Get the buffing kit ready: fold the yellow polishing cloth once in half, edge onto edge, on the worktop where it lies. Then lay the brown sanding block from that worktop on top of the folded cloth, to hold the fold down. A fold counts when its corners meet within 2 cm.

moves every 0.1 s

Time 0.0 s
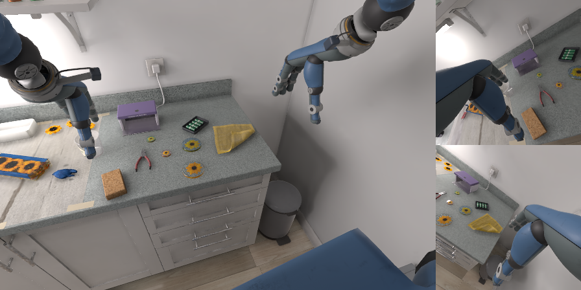C540 R562586405500600500461500592154t526483696i537667699m507668700r478668694e541445309 L402600384500600500539500408153t526517696i537333698m507332700r478331694e427457274

R499498498 L499499498
hold
Ri501500500m501500500r500484502
Ri503500500m502500500r500434490
Ri504500500m503500500r502406454
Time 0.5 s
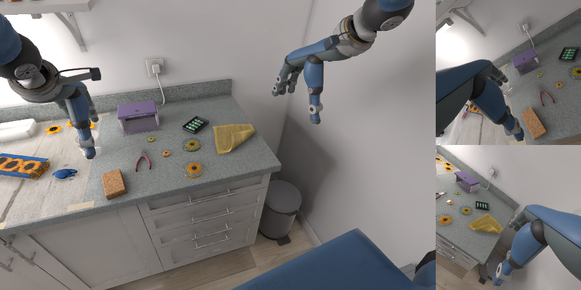C540 R562586405500600500461500592154t526483696i538667699m508668700r478643695e541445308 L402600384500600500539500408153t526517696i537333698m507332700r478331694e427457274

Rm503500500r504420417
Rr504464426
Rr502493460
Rr500500488
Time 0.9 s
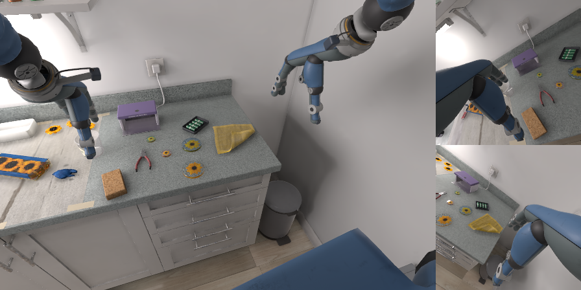C540 R562586405500600500461500592154t526482696i541667699m511668700r482564612e541445308 L402600384500600500539500408153t526517696i537333698m507332700r478331694e427457274

Rt500501500i501498501m500499500
R499499499t500509502i501487501m500491500r500500499
R498500500t500514502i500485501m500488500
R496501501500499500500t500514502i500489500m500488500
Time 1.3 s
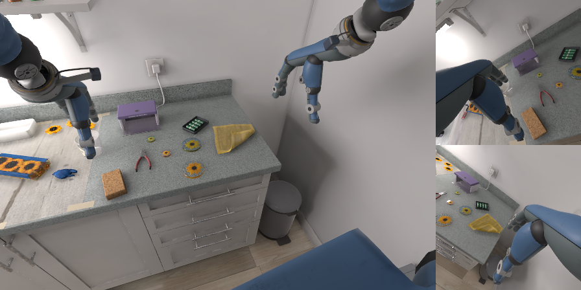C540 R561586406500600500461500592142t526489698i542654700m511660700r482564606e541445309 L402600384500600500539500408153t526517696i537333698m507332700r478331694e427457274

R494503503i500490499m500488500
R492506506500498499500t500504500i500489500m500488500
R489509508499497499500i500489500m500488500
R486512511499496499500t500502498i500487500m500488500
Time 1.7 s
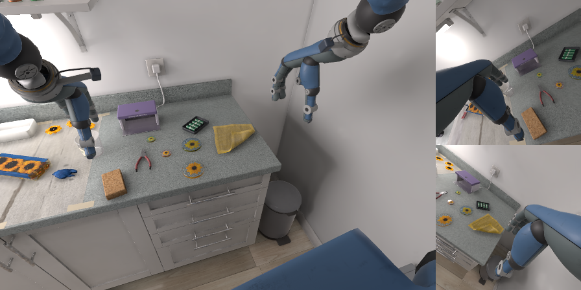C540 R559588408500600499459501591118t527499699i542642700m511645700r482564606e541447311 L402600384500600500539500408153t526517696i537333698m507332700r478331694e427457274

R483514513499496499500t500508499i500488500m500488500
R480516516499496499500t500510500i500488500m500488500e490519526
R479517517499495499500t500511500i500488500m500488500e488521527
R478518517499495499500t500511500i500488500m500488500
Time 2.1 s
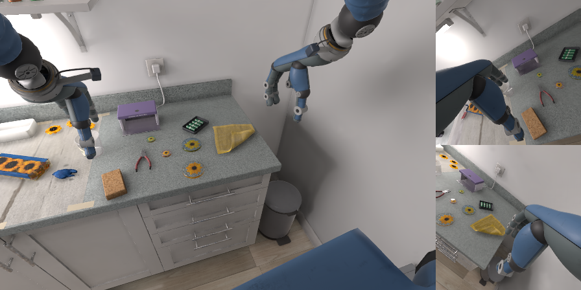C540 R554594412502600497455504589093t527509698i542626700m511630700r482564606e538451317 L402600384500600500539500408153t526517696i537333698m507332700r478331694e427457274

R478519517499495499500t500511500i500489500m500488500
R478518518499495499500t500511500i500495500m500490500
R478519518499494499500t500511500i500497500m501495500 L500498498
R478519518500494499500t500511500m501497500
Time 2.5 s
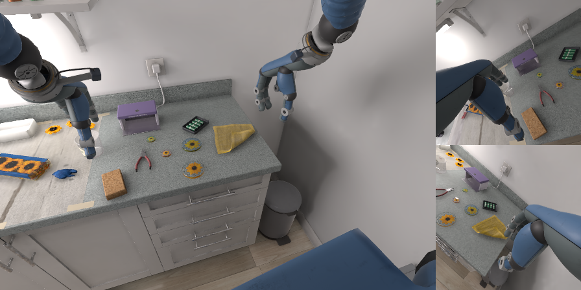C540 R547600418503600494450507586068t527523698i542616700m511617700r482564606e535457324 L402600384500600500539500408153t526517696i537333698m507332700r478331694e427457274

R478519518500495499500t500511500m500499500e488526525
R478519517500495499500t500503500i500497500m500497500r500500499
R477519518499495499500t501511498i500493499m499493498r500501496
R478519517499495499500t500503500i500499500m500499500r500501500
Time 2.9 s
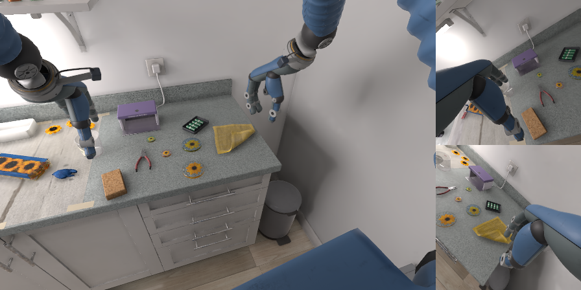C540 R541607424505600493445509583055t527532698i542613700m511613699r482565605e532464330 L402600384500600500539500408153t526517696i537333698m507332700r478331694e428457274

R478519518499495499500i500503500m500502500r500500502
R479520517500495499500
R478519518500495499500i500502500
R478520517500495499500e488533522
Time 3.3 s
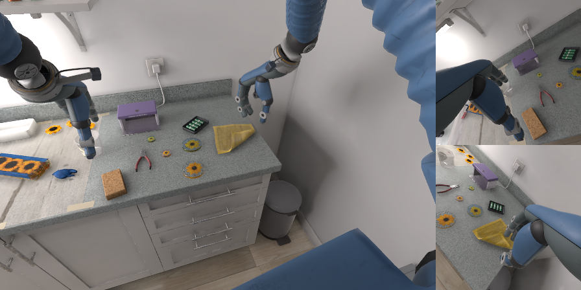C540 R534614430507599491440512579055t527534698i542615700m511615699r482565607e529471336 L403600384500600500539500408153t526517696i537333698m507332700r478331694e428457274

R479519517500495499500
R478520517499495499500
R479520517499495499500
R479520517499495499500
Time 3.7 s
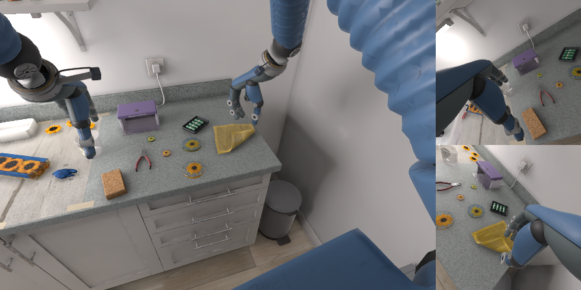C540 R528620436509599489436515575055t527534698i542615700m511615699r482565607e526480342 L403600384500600500539500408153t526517696i537333698m507332700r478331694e428457274

R480520517500495499500
R482518515500495499500
R484516513500496499500
R486513510500497499500
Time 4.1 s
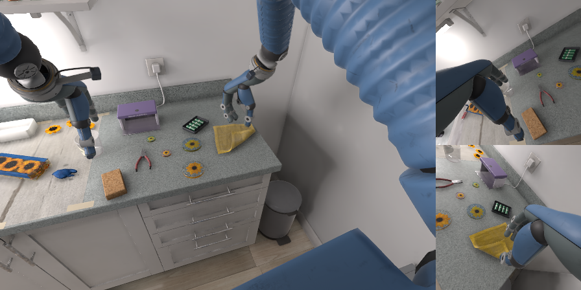C540 R522627441512598487432517571055t527534698i542615700m511615699r482565607e524489346 L403600384500600500539500408153t526517696i537333698m507332700r478331694e428457273

R488510508501498500500e494526512
R491507506501498500500
R494504503
R496502502
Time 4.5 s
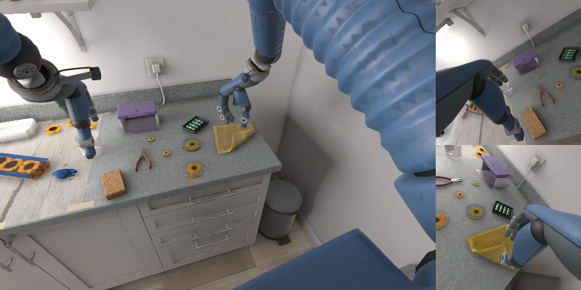C540 R519630444513598487431518570055t527534698i542615700m511615699r482565607e522493348 L403600384500600500539500408153t526517696i537333698m507332700r478331694e428457273

hold
hold
hold
hold
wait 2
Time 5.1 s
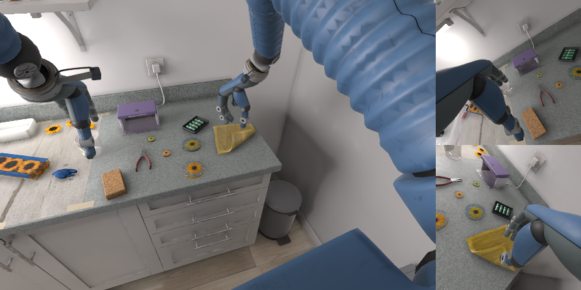C540 R519631445512598488430517570055t527534698i542615700m511615699r482565607e522494348 L403600384500600500539500408153t526517696i537333698m507332700r478331694e428457273

R500497497
R499496496
hold
R499496497
hold
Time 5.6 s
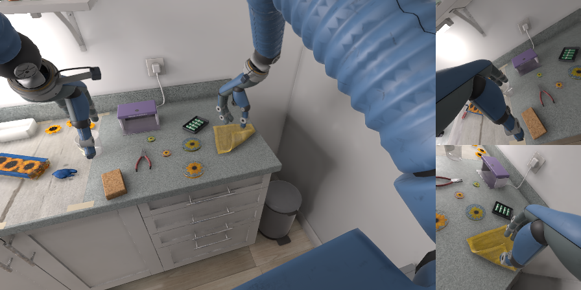C540 R518630444512599488430517570055t527534698i542615700m511615699r482565607e522493348 L403600384500600500539500408153t526517696i537333698m507332700r478331694e428457273

hold
hold
R501504499
R502512500
R503524501500499500500
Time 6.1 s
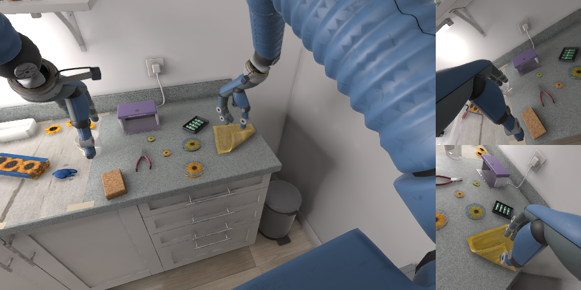C540 R519632444512598488430517570055t527534698i542615700m511615699r482565607e522494349 L403600384500600500539500408153t526517696i537333698m507332700r478331694e428457273

R504532502
R503533502e504533517
R502528501
R500521499
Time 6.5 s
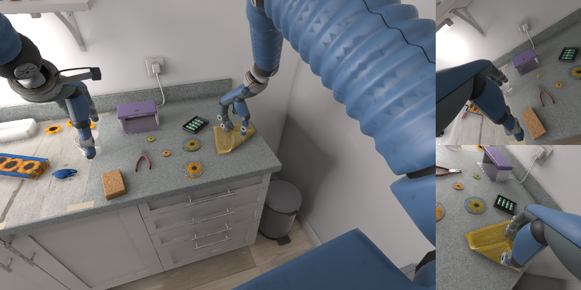C541 R520642445512598487430518569055t527534698i542615700m511615699r482565607e524501352 L403600384500600500539500408153t526517696i537333698m507332700r478331694e428457273

R500515498
R500509498
hold
Rm500501501
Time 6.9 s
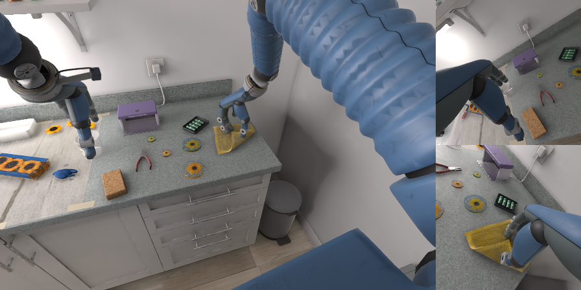C540 R520646446512599488430517569054t527534698i542614699m511614699r482565607e525503354 L403600384500600500539500408153t526517696i537333698m507332700r478331694e428457274

Ri500502501m500502501
hold
Ri500503501
Ri500504501m500503501
R501500497
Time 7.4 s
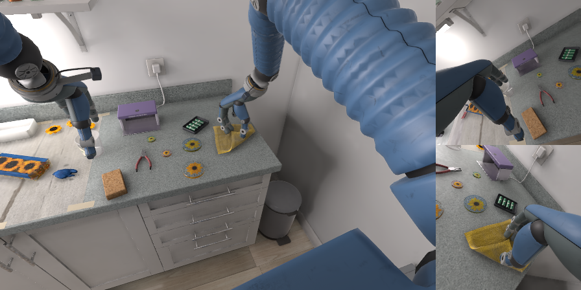C540 R520646446511599489429516569053t527534698i542613699m511614699r482565607e526503355 L403600384500600500539500408153t526517696i537333698m507332700r478331694e428457274

R502497496i500505501m500504501
R505495493498500498500
R509494489497500497500i501505501
R514494484496500495500
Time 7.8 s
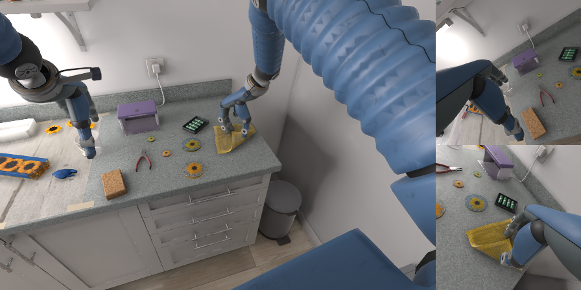C540 R521645444513598487430518569058t527534698i542618700m511618700r482565607e525502354 L403600384500600500539500408153t526517696i537333698m507332700r478331694e428457274

R518494479495500495500i500501500
R521495477496500495500i500499500m500499501e493502498
R523496476m500498500e498499499
R524497476i500498500e503497500
